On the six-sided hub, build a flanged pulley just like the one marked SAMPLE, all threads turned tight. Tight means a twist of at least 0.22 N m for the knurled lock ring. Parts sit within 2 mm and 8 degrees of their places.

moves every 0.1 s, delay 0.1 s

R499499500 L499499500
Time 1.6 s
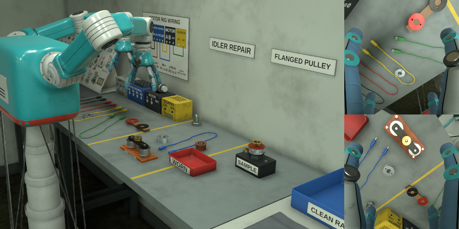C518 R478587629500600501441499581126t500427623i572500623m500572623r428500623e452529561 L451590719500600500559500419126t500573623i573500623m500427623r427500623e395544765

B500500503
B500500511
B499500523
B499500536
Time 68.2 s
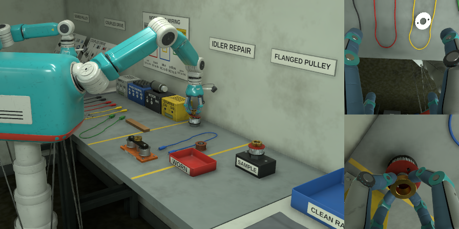C518 R531636700500600500415500447028t500482622i522500622m500524622r480500622e495542652 L384600735500600500599500486126t500573623i573500623m500427623r427500623e312556728

R501501499i463502473r537502472
R500501499i463502473r537502472
R500501499i463502473r537502472
R500501499i463502473r537502472
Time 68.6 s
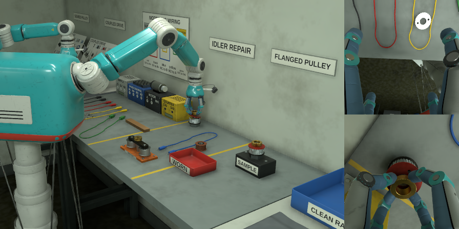C518 R531637700500600500415500447028t500482622i522500622m500523622r480500622e495543652 L384600735500600500599500486126t500573623i573500623m500427623r427500623e312556728

R500502499i463502473r537502472
R500502499i463502473r537502472
Ri463502473r537502472
Ri463502473r537502472
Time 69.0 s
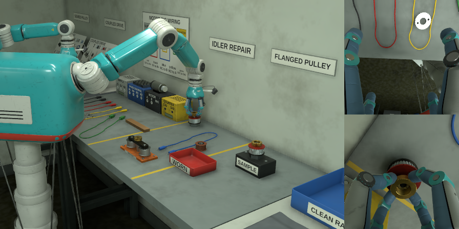C518 R531638700500600500415500447028t500482622i522500622m500523622r480500622e495543653 L384600735500600500599500486126t500573623i573500623m500427623r427500623e312556728

Ri463502473r537502472
Ri463502473r537502472
R499499500500501500500i463502473r537502472
R499501499500506500500i463502473r537502472
R500503499500514500500i463502472r537502472e501503501
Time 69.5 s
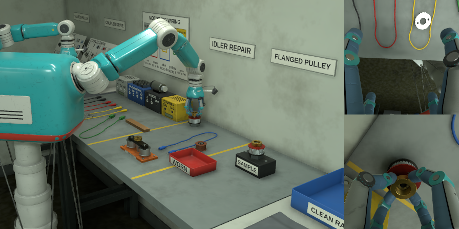C518 R531638700500600500414500448028t500482622i522500622m500523622r480500622e495543653 L384600735500600500599500486126t500573623i573500623m500427623r427500623e312556728

R500504499500530499500i463502472r537502472e501503501
R500505498500546499500i462503472r536503472e500502502
R500505498500553500500i462503472m500461471r536503473e500502502
R500505498500554500500i462503472r536503473e501502501
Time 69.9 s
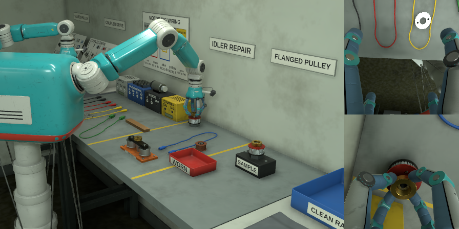C518 R531639700501600500400501497028t500481622i522500622m500523622r480500621e495544653 L384600735500600500599500486126t500573623i573500623m500427623r427500623e312556728

R499505497500554499500i462503472r536503473e500501502
R499505497500554499500i462503472r536503473e500501501
R498505498500554500500i463503472m501461472r536503473e500501501
R498505498500554500500i463503472r536503473e500501500
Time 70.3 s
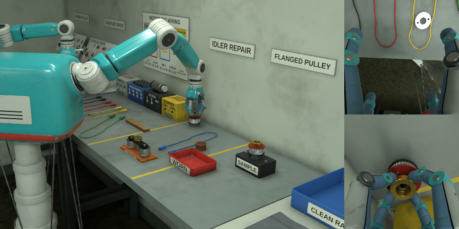C518 R531639700501600500428501570028t500481622i522500622m500523622r480500622e496543653 L384600735500600500599500486126t500573623i573500623m500427623r427500623e312556728

R498505498500554500500i463503473r536503473e500501501
R497505498500552500500i463503473r536503473e498500504
R497505499500544500500i463503473m501461472r536503473e496499507
R498505499500534500500i463503473m501461472r537503473
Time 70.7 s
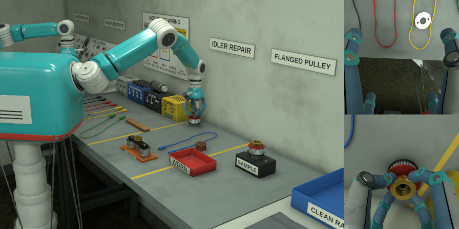C518 R531639699500600500497500600028t500481622i522500621m500523622r480500622e495543654 L384601735500600500599500486126t500573623i573500623m500427623r427500623e312556728

R498504499500519500500i463503473m501461472r537503473
Ri463503473m501461472r537503473
Ri463503473m501461472r537503473
Ri463503473r537503473
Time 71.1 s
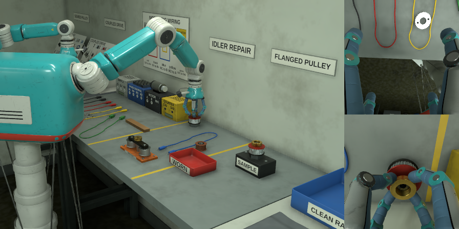C518 R531639699501600500520500598028t500481622i522500621m500523622r480500622e494542655 L384600735500600500599500486126t500573623i573500623m500427623r427500623e312556728

R498504499499500501500t500520489i470502482m501468481r530502482
R498501499t500507497i489501496m500488496r511501496
R498498499t500499500i501500500m500500501r499500500
R499498499t500498500i502500500m500501500r499500500
R499499499500498500500t500497500i502500500m500502500r498500500
